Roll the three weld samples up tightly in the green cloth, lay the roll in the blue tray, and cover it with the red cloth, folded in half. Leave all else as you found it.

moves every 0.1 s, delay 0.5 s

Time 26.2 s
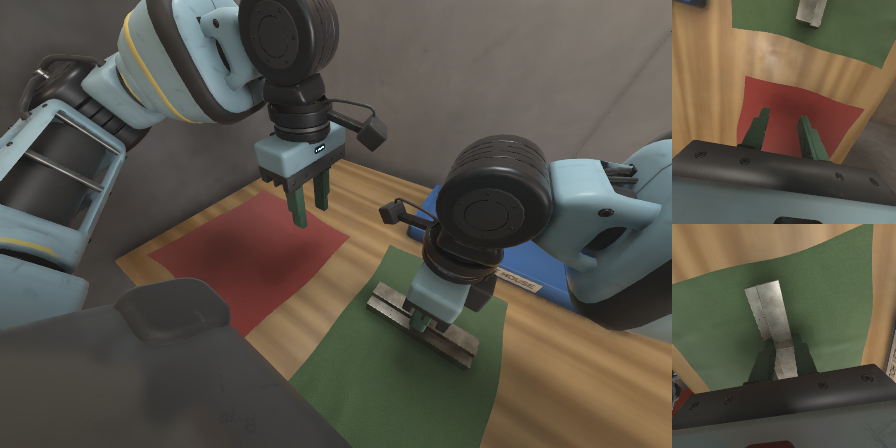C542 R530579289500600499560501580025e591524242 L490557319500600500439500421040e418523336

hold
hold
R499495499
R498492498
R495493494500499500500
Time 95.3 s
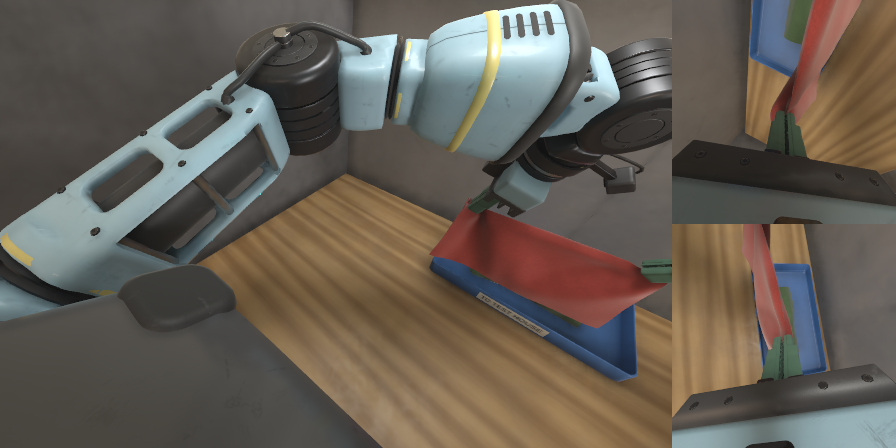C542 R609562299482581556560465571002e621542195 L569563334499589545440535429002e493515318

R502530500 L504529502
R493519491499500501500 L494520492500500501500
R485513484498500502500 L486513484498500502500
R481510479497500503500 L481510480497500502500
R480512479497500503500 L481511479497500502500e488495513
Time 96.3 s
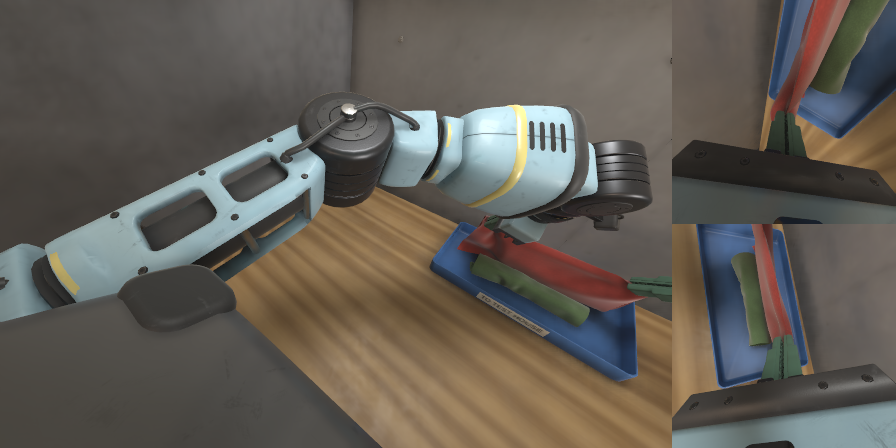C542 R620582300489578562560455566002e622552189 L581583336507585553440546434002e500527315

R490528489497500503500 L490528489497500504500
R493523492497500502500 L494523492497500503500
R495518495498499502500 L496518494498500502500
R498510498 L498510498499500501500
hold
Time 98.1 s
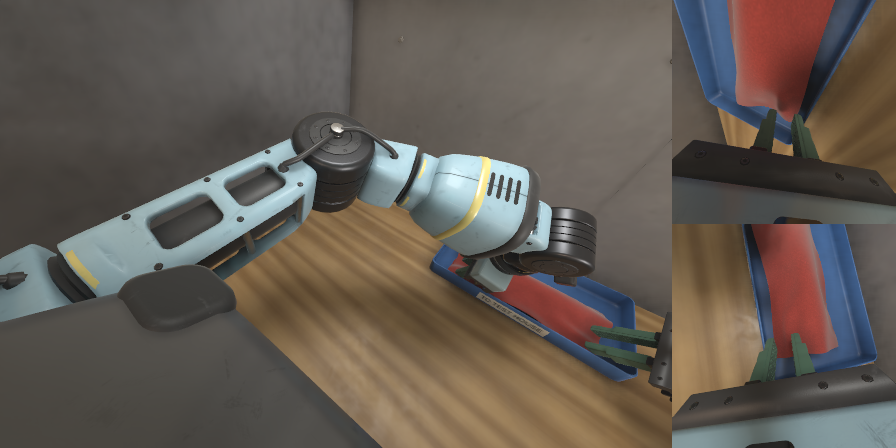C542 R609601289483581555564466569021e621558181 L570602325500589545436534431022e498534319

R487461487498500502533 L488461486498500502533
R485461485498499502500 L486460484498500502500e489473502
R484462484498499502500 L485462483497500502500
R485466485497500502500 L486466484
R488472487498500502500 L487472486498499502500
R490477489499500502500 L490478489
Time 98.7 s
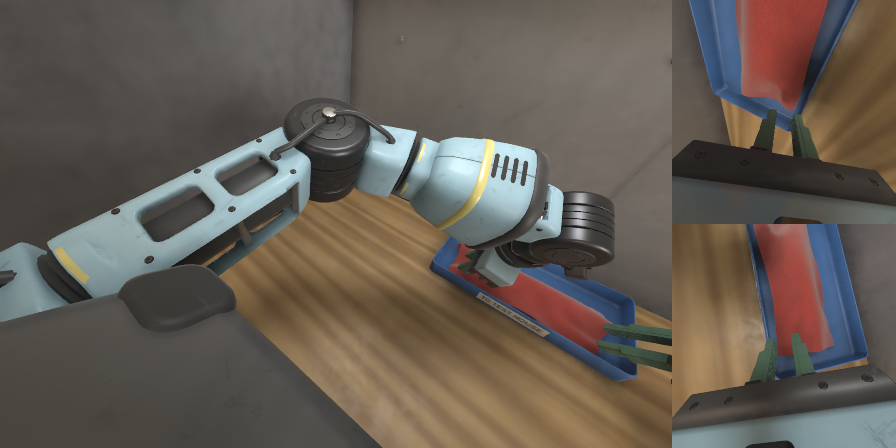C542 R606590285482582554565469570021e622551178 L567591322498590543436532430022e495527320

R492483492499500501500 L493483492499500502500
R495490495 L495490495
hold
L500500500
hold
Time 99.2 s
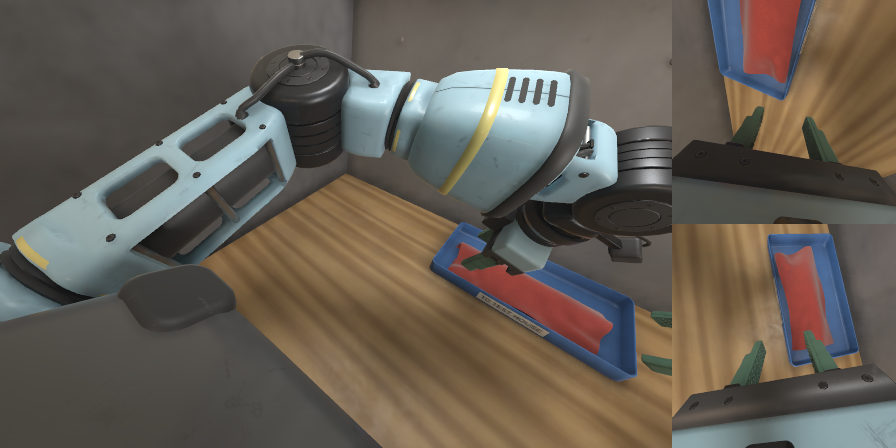C542 R599572278479583551565473571054e622545175 L560573314495592540435528429055e491517320

hold
hold
hold
hold
hold
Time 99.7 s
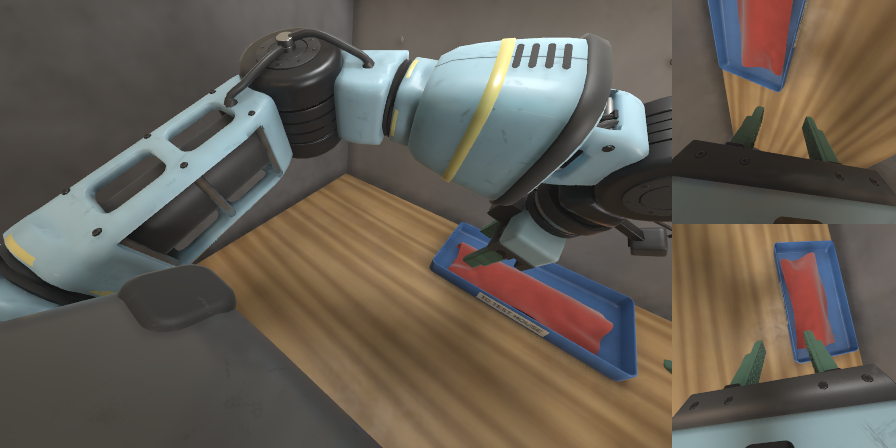C542 R597568276479584550565474571054e622544175 L558570312494592539435526429055e490515320

hold
hold
hold
hold
hold
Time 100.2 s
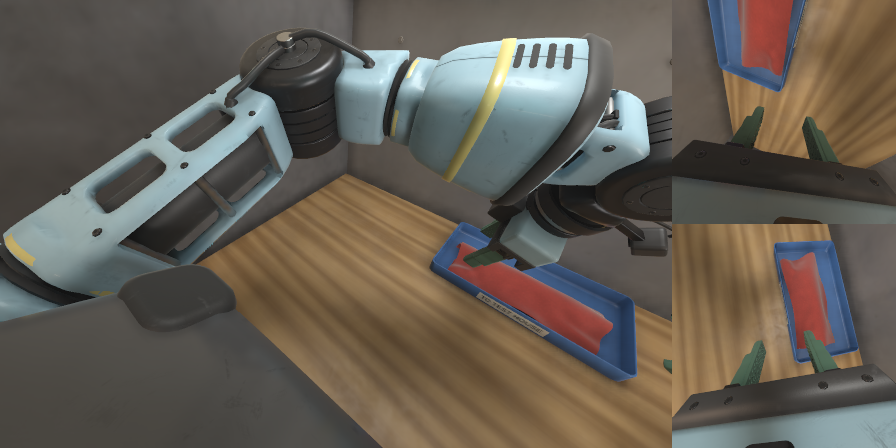C542 R597569276479584550565474571054e622544175 L558570312494592539435526429055e490515320

hold
hold
hold
hold
hold
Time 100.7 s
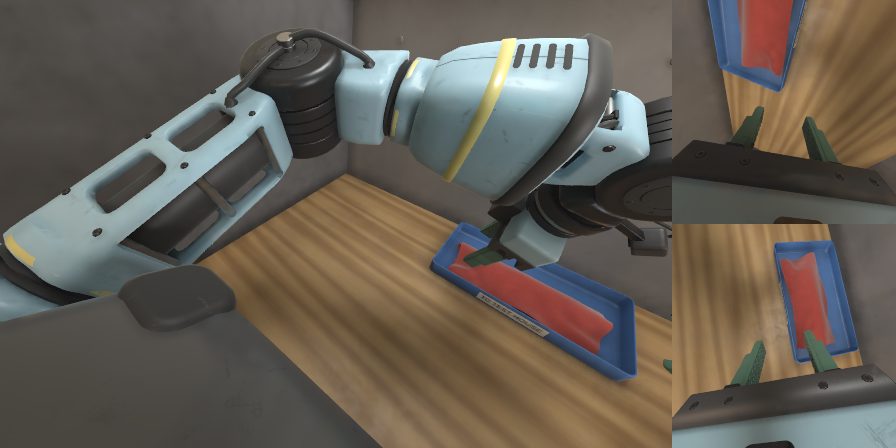C542 R597569276479584550565474571054e622544175 L558570312494592539435526429055e490515320

done
